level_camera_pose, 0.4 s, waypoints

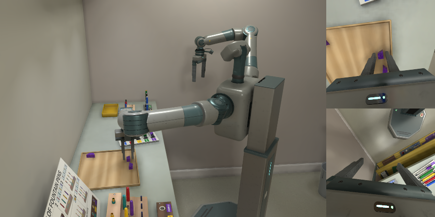R 259 582 2021, 0 100 0, -56 0 -83, 128. L -191 857 1390, 0 100 0, 98 0 19, 36. Base. Camera 886, 0 38 93, 100 0 0
R565646755500600500444500417128 L452714597500600500598500519036 B500500500

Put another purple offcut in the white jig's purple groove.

L452714598500600500598500519000
